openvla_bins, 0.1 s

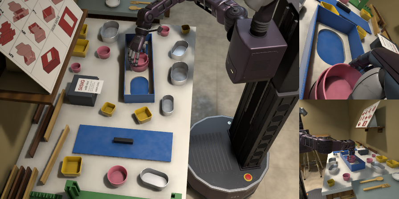R -47 -197 1575, 3 68 74, -48 66 -58, 81, tips 12 -8 104, 18 86 105, 3 85 105, -11 83 102, -23 78 90. Base. Camera 1196, 0 -61 -79

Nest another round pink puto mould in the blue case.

128 128 128 128 128 128 210 128 128 128 128 128 128 128 128 128 128 128 128 128 128 128 128 128 128
